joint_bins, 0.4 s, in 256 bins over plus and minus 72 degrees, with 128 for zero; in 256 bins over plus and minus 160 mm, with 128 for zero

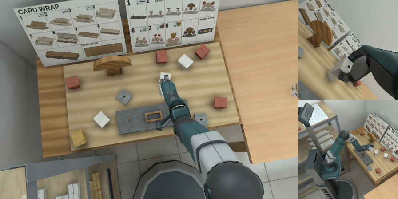R joints -32 37 124 -41 -5, 531 314 173, 35 16 -92, 74 56 38, 42, tips 16 14 124, 21 72 125, 4 72 125. Torso joints 738. Base. Camera 270 297 1087, 21 7 -98, 35 -94 1

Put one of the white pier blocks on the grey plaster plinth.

136 113 134 169 128 74 128 128 128 128 128 128 128 128 128 128 128 128 128
